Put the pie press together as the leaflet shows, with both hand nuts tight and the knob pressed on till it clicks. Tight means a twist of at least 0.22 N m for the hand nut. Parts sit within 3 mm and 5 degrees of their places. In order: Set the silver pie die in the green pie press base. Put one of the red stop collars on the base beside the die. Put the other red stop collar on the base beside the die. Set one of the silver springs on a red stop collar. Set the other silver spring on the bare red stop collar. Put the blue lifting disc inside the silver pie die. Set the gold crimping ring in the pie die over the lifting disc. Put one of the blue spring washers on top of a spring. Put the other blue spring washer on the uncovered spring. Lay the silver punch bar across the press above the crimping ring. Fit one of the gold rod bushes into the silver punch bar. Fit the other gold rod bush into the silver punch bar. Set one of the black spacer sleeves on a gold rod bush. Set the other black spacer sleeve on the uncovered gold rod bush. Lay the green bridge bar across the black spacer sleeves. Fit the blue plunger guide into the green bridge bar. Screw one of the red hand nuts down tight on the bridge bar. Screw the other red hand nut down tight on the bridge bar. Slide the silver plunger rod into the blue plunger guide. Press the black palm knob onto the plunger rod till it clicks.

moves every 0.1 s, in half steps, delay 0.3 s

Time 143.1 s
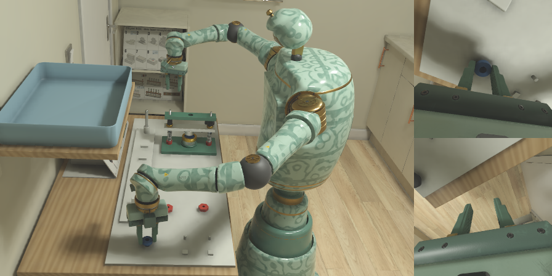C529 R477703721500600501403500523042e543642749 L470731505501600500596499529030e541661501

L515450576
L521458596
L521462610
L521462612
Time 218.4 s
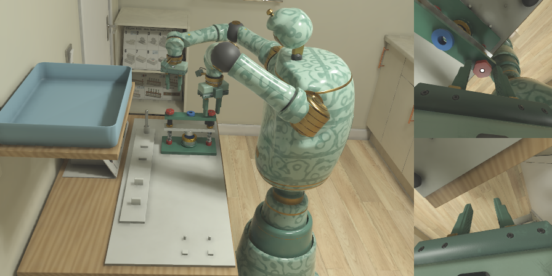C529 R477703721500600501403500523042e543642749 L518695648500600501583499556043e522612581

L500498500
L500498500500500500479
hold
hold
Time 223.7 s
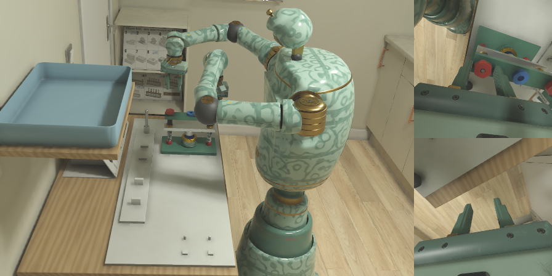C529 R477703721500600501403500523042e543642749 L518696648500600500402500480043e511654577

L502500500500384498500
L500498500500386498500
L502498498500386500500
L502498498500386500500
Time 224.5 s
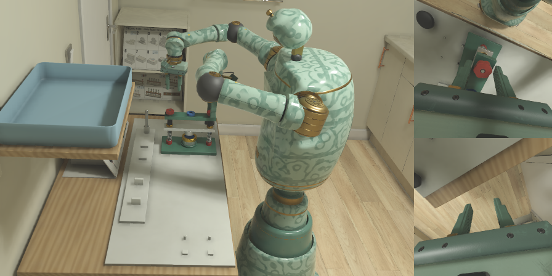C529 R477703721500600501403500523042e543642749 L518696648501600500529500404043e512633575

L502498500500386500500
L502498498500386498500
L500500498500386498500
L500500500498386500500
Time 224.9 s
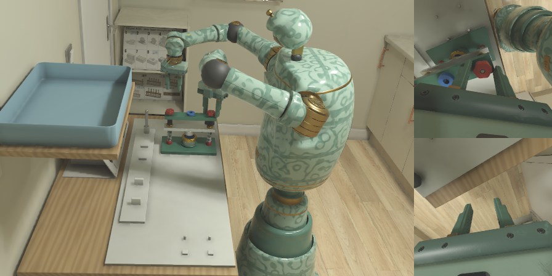C529 R477703721500600501403500523042e543642749 L518696648501600501590500457043e516623577

L500498500498386500500e518472512
L502498500500386500500e506490504
L502500498500392500500e500498498
L500500498500432500500
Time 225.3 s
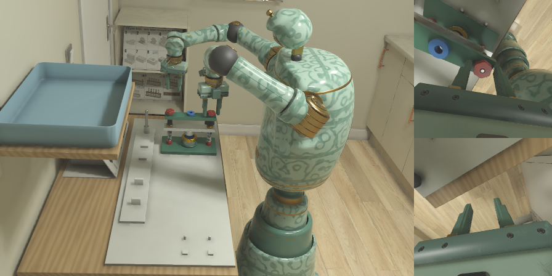C529 R477703721500600501403500523042e543642749 L518696648501600500593499537043e521613580

hold
L502498500500496500500
L502498500500500500479
hold
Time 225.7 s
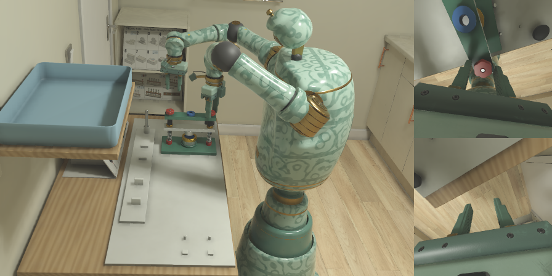C529 R477703721500600501403500523042e543642749 L518696648500600500547500588043e522611581

hold
hold
L502498502502508500500
L502498502502546500500
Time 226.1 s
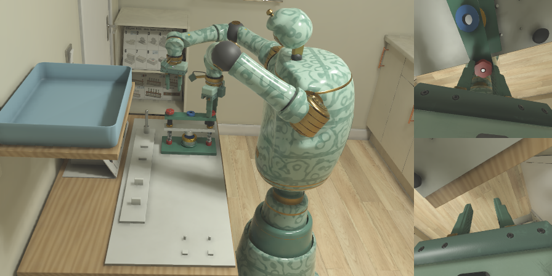C529 R477703721500600501403500523042e543642749 L518696648500600500545500589032e522611581

L502498502502588500500
L502498502502610500500
L502498502502616500500
L502498502502616500500
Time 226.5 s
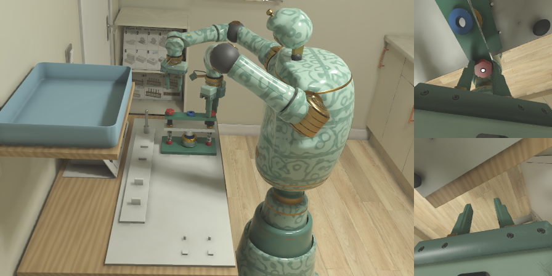C529 R477703721500600501403500523042e543642749 L518696647500600500562500578032e521613580

L502498502502618498500
L502498502502616498500
L502498502502616500500
L502498502502616500500
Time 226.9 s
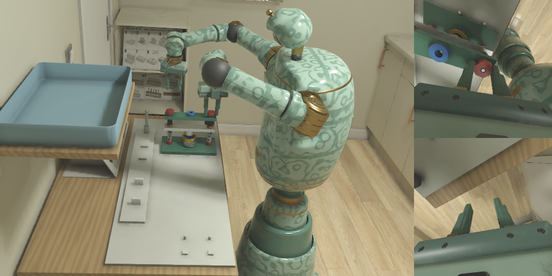C529 R477703721500600501403500523042e543642749 L517696647500600500600500507032e515623577

L504498502500616500500
L504498502500618500500
L504498502502618500500
L504498502502616500500
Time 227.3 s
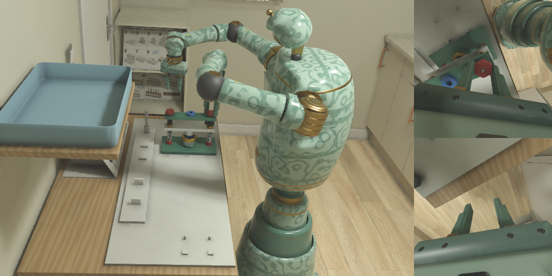C529 R477703721500600501403500523042e543642749 L517696647501600500573500431032e512634575

L504498500500618500500e498558504
L504498500500618500500
L504498500502618500500
L502498500502616500500
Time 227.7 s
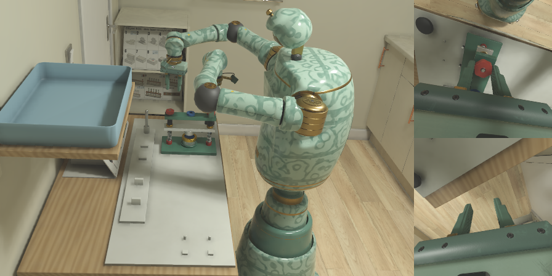C529 R477703721500600501403500523042e543642749 L517696648501600500498500400032e511644575

L502498498500618500500
L502498498500616500500
L502498498500616500500e506532506
L500498498500616500500e504520504
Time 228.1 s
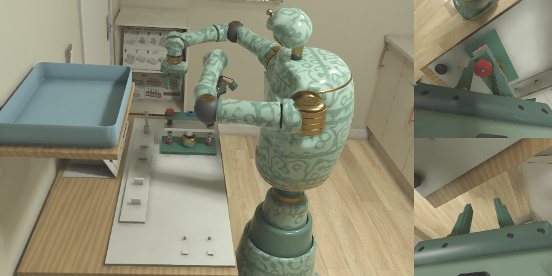C529 R477703721500600501403500523042e543642749 L517696648501600500425500434032e511655577

L500498498500618500500e500506498
L500498498500618500500
L500498498500614502500
L498498498502598502500
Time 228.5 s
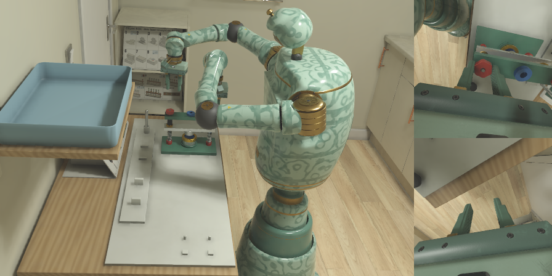C529 R477703721500600501403500523042e543642749 L518696648501600500401501511032e512661579

L498498498502578502500
L498498498500544502500
hold
L500498500500506500500
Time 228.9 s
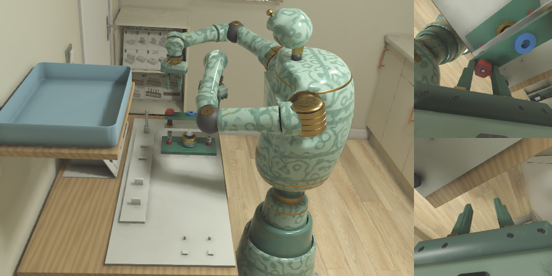C529 R477703721500600501403500523042e543642749 L518696648501600500433500575032e513666580

hold
hold
L500498500500504500516
hold
hold
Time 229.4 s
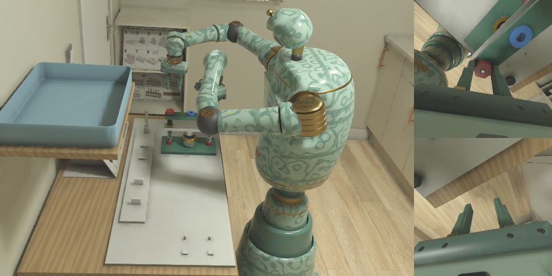C529 R477703721500600501403500523042e543642749 L518696648501600500443500582032e514667580

L502500500
hold
hold
hold
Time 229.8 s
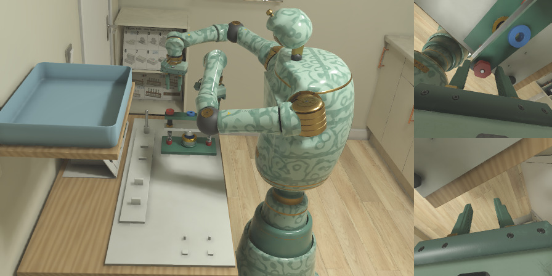C529 R477703721500600501403500523042e543642749 L517696648501600500444500583048e514667580

R496498488 L502488500
R488496474 L502476498500494500500
R478492452 L500474492500472500500
R469490432 L498480486500448500500
R461488414 L496482482500428500500e490464476
R455488406 L496482480502418500500
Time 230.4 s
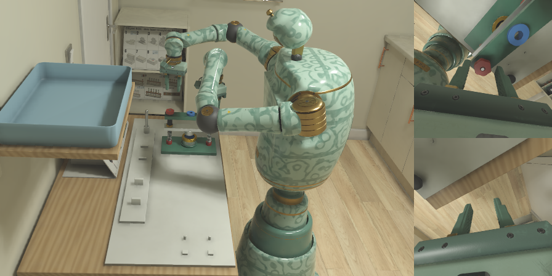C529 R476703718500600501403500523042e541642748 L518694648501600500443500582048e513665580

R453486402 L498484478502412498500
R453488400 L498486478500412498500
R453488400 L498484478500412498500
R455486402 L498484478500412500500
